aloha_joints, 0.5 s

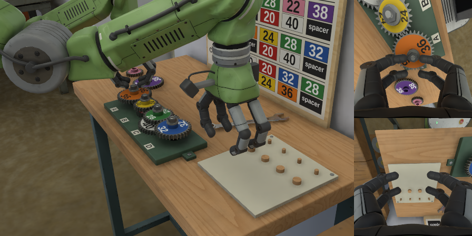R joints 29 -14 56 68 124 143 5, 431 -389 106, 0 0 -100, 0 100 0, 55, tips 19 -35 135, 18 35 135, -18 35 135, -18 -35 135. L joints -22 -3 19 97 121 147 115, 425 56 61, 1 0 -100, -88 47 -1, 21, tips 18 18 130, 18 -19 131, -18 -18 131, -18 19 130. Torso joints 812. Base. Camera 92 -864 466, 39 79 -47, 88 -47 -7
[-0.390, -0.045, 0.325, 1.685, 2.109, 2.562, 2.011, 0.17, 0.018, 0.018, 0.130, 0.018, -0.019, 0.131, -0.018, -0.018, 0.131, -0.018, 0.019, 0.130, 0.500, -0.240, 0.978, 1.193, 2.156, 2.504, 0.085, 0.43, 0.019, -0.035, 0.135, 0.018, 0.035, 0.135, -0.018, 0.035, 0.135, -0.018, -0.035, 0.135, 0.812, 0.000, 0.000, 0.000]

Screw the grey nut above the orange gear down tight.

[-0.393, -0.038, 0.289, 1.723, 2.084, 2.590, 2.313, 0.16, 0.018, 0.019, 0.130, 0.018, -0.019, 0.131, -0.018, -0.018, 0.130, -0.018, 0.019, 0.130, 0.499, -0.239, 0.978, 1.193, 2.156, 2.503, 0.086, 0.44, 0.019, -0.035, 0.135, 0.018, 0.035, 0.135, -0.018, 0.035, 0.136, -0.018, -0.035, 0.135, 0.812, 0.000, 0.000, 0.000]
